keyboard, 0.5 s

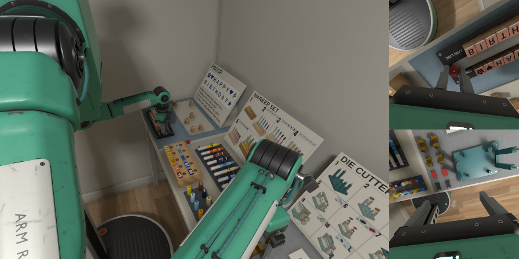R 136 473 264, 0 100 0, 34 0 -94, 110. L -158 703 960, 0 100 0, 28 0 96, 22. Base. Camera 740, 1 59 81, 100 -1 0

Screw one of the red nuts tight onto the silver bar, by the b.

R> w1 L> a2 f2 s1 k1 e61 x22
